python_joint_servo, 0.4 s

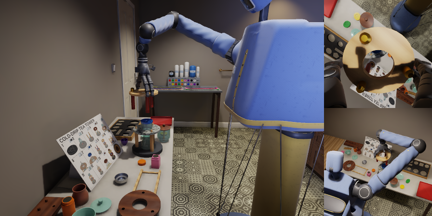R joints 124 38 -118 119 -72 19 50, 665 -185 418, 1 0 -100, -48 88 -1, 152, tips 0 -100 170, 15 100 171, -15 100 171. Torso joints 779. Base. Camera 517 1046 661, 2 -96 -27, -100 -2 -1
arm.servo_j([2.156, 0.658, -2.059, 2.082, -1.257, 0.332, 0.865])
arm.gripper.move(0.152)
arm.move_thumb(0.000, -0.100, 0.170)
arm.move_index(0.015, 0.100, 0.171)
arm.move_middle(-0.015, 0.100, 0.171)
torso.move(0.779)
base.move(0.000, 0.000, 0.000)

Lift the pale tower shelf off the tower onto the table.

arm.servo_j([2.065, 0.547, -2.035, 1.991, -1.228, 0.295, 1.168])
arm.move_thumb(0.000, -0.081, 0.178)
arm.move_index(0.015, 0.085, 0.177)
arm.move_middle(-0.015, 0.085, 0.177)
